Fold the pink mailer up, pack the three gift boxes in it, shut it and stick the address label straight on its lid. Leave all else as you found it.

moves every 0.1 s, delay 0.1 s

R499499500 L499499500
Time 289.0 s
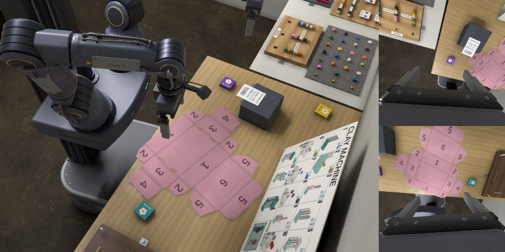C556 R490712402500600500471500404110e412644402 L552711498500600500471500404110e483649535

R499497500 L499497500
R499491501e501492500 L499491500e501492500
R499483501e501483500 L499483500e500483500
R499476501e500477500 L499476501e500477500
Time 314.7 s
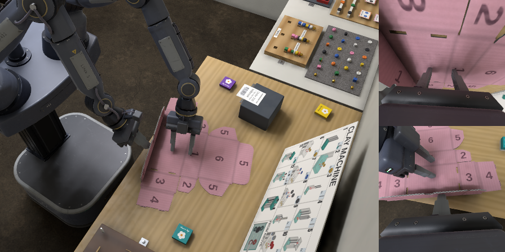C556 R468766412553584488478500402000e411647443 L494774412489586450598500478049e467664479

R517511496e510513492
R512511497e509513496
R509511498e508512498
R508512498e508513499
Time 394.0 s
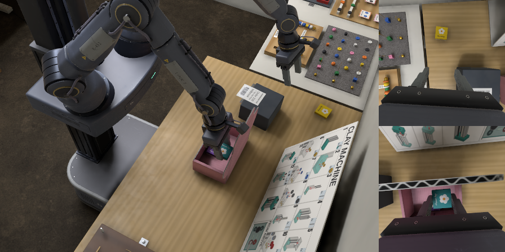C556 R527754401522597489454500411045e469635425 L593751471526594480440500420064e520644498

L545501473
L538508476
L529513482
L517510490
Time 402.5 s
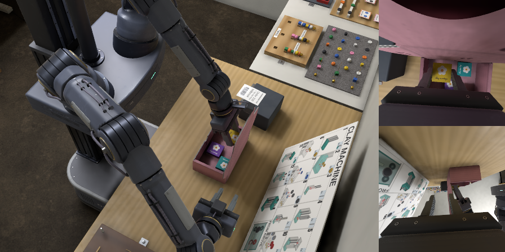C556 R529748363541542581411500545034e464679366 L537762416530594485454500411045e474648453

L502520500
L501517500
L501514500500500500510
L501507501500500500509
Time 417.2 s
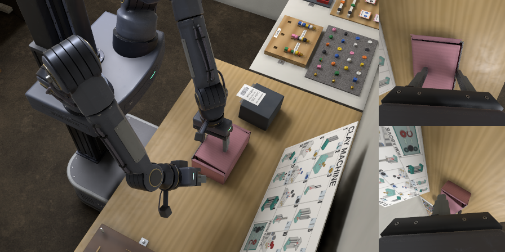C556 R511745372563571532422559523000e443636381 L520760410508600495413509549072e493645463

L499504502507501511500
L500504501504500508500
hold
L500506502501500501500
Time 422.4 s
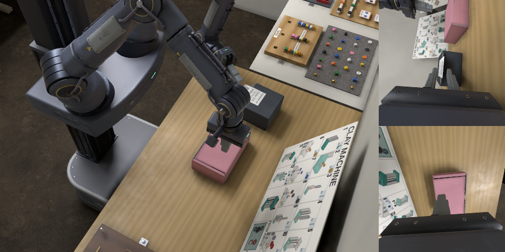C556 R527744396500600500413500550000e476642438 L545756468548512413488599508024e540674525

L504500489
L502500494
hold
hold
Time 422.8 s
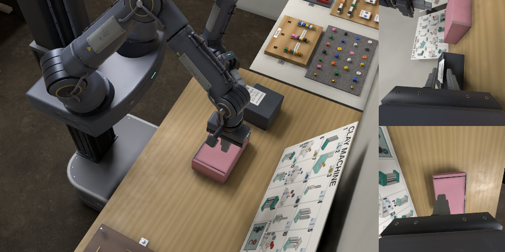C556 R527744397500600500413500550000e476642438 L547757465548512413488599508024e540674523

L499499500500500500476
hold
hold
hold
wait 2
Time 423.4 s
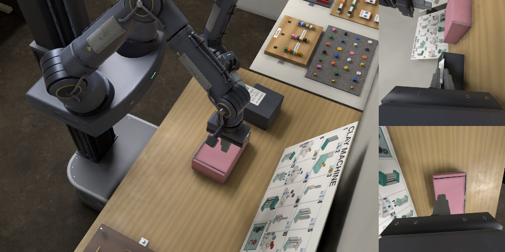C556 R527744397500600500413500550000e476642438 L547757465548512413488599508001e540674523

L497499500
L490488504
L479476507
L465473505
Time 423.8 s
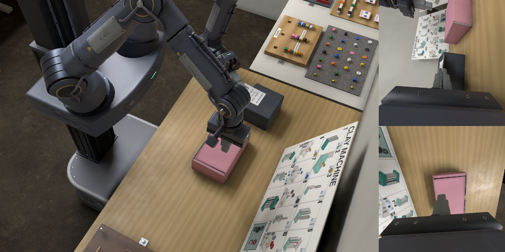C556 R527744396500600500413500550000e476642438 L547755465548512413488599507000e539673523

L461480494
L472490472500499500500
L486497454
L495501443500499499500
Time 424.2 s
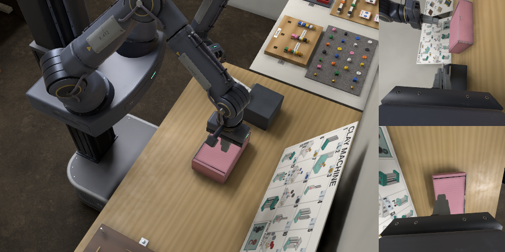C556 R527744397500600500413500550000e476642438 L534747462548513413488599508000e538669522

L496502443500498499500
L493504445500498500500
L488506447500498500500
L481509449500498500500
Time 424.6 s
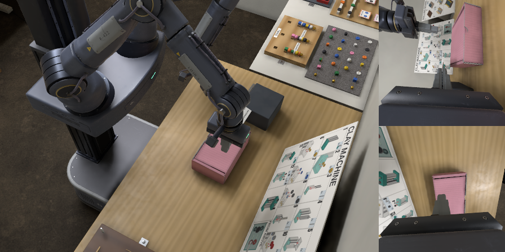C556 R527744396500600500413500550000e476642438 L531748436550512415488599507000e538675501

L476511453
L477511462500499500500
L482508471
L488505483
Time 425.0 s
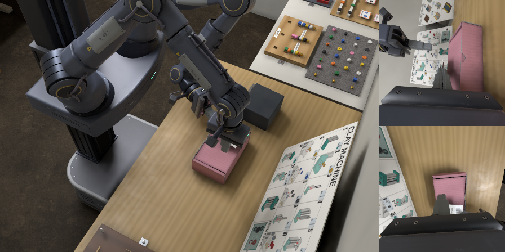C556 R527744396500600500413500550000e476642438 L524752420552512416488599507000e535682488

L494502492
hold
hold
hold
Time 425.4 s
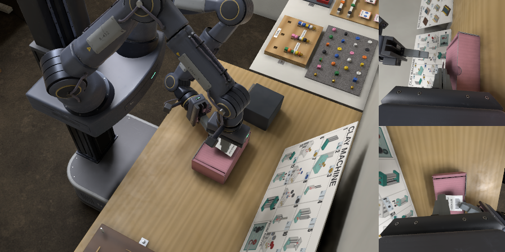C556 R527744396500600500413500550000e476642438 L521754415552512416488599507000e534685483

hold
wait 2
L500499501
hold
hold
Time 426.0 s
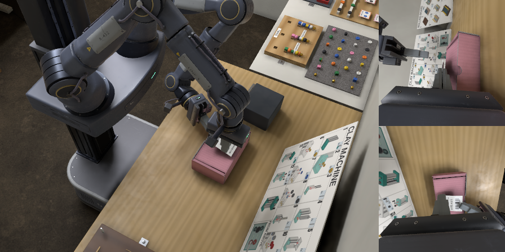C556 R527744396500600500413500550000e476642438 L522754415552512416488599507000e534684483

hold
R505510508 L498503500501500501500
R510521515 L497506500502500503500
R513528521 L498507500502500503500
R513527520 L498506500501500503500
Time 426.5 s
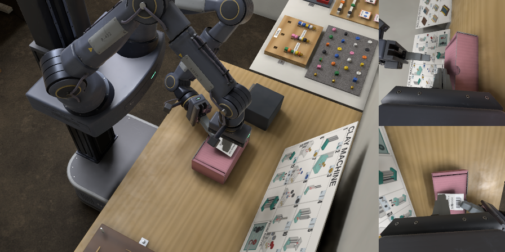C556 R529748399500600500413500550000e478645439 L521755415552514416486599508000e534685483

R509525515 L498506500
R505523509 L498505500500500501514
R501517504
R500512501 L499499500
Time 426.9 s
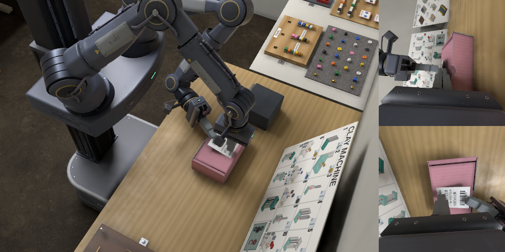C556 R533759405500600500414500550000e483652442 L521758415552517416483598509000e534686483

R499505500 L499496500
L498498501e501498502
L496498504e502499503
L494498509e503502505
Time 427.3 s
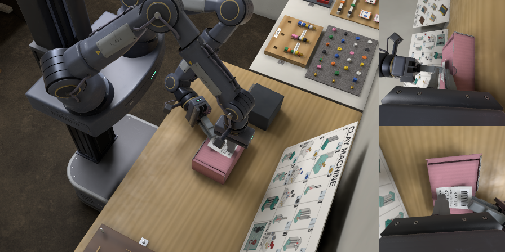C556 R534761406500600500413500550000e484653442 L521757415552517416483598509014e534685484

R499498500 L493496522
R497492501 L495494533501500500516
R487490507 L504492535502500503500
R477492513e488486512 L513491530503500506500
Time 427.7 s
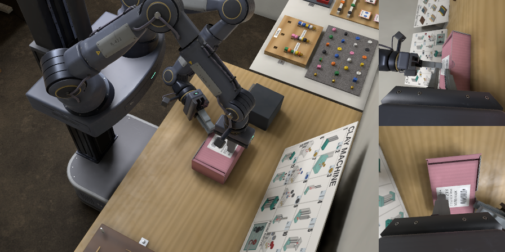C556 R533759406500600500414500550000e482651443 L519755425551518416483598510014e536683489

R480501512 L522489530505500508500
R491509505 L525488532506500509500
R499511500 L526487532506500510500
R500509499 L525488530506500510500e488454548
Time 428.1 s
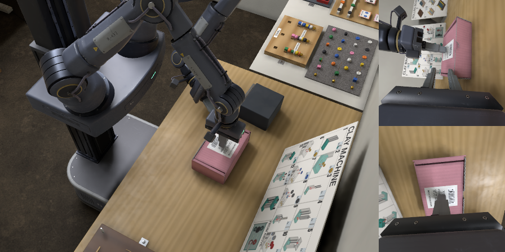C556 R527760410500600500413500550000e480649445 L526751436549528417473595516030e536670502

L521490527505500508500
L516492521504500506500
R499499500 L509496511
R497493501 L503498503501500501500
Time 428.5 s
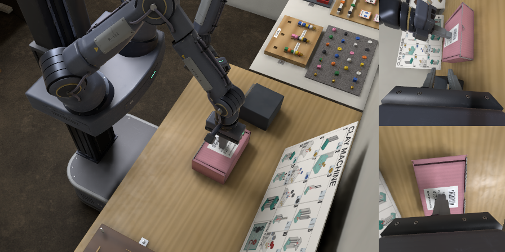C556 R527761410500600500413500550000e481650445 L535747447545539420462590522030e531654519

R486489507 L500499500
R476491513
R480500511
R491509505
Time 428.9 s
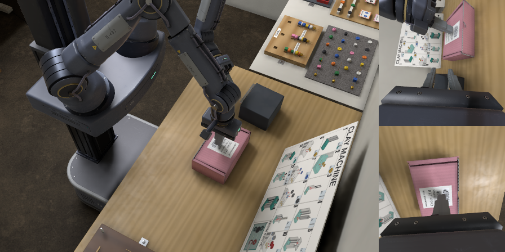C556 R523758412500600500413500550000e477646447 L536747448545540420461589523030e530652520

R499511500
R500509499
R499504500
hold
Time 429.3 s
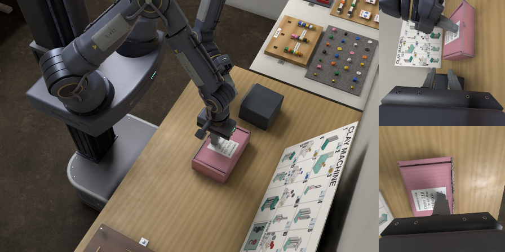C556 R521761413500600500413500550000e478646447 L536747448545540420461589523030e530652520

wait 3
L499499499
L498499499
hold
hold
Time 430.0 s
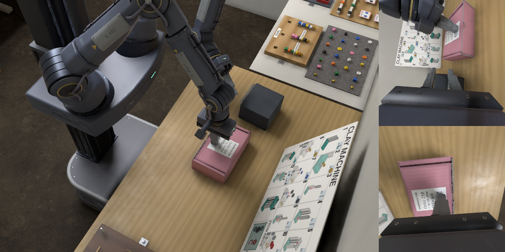C556 R521761413500600500413500550000e478646447 L536747448545540420461589523030e530652520

hold
R499489499
R498473496500500500540
R494460488
R489458479e482479493
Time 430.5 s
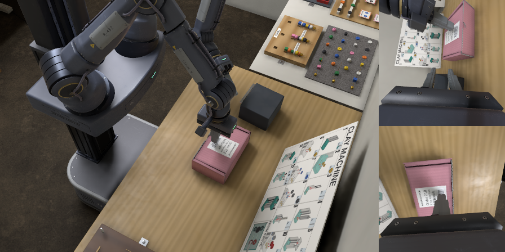C556 R521755412500600500413500550000e476644447 L536747448545540420461589523030e530652520

R486461469e484481487
R485465464e486484483
R485472465
R488478472
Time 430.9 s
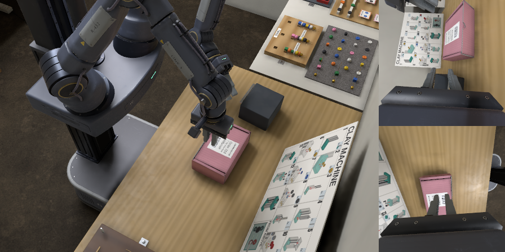C556 R515738398500600500413500550029e467634441 L536747448545540420461589523030e530652520

R492486483
R496493492
hold
hold
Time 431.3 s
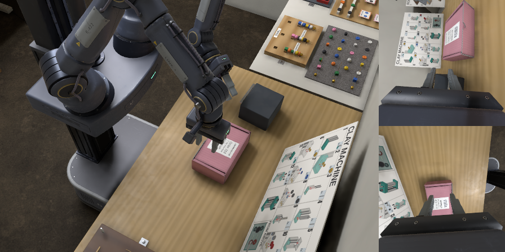C556 R513734393500600500413500550040e465632438 L536747448545540420461589523030e530652520

hold
hold
hold
hold
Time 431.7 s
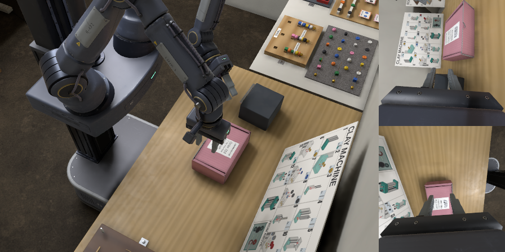C556 R513735393500600500413500550040e465632438 L536747448545540420461589523030e530652520

hold
hold
hold
hold
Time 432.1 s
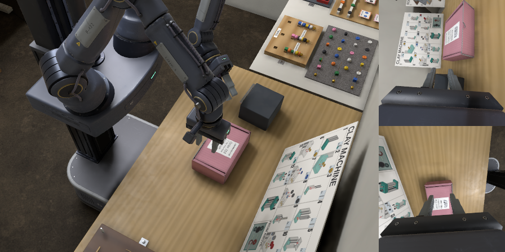C556 R513735393500600500413500550040e465632438 L536747448545540420461589523030e530652520

done
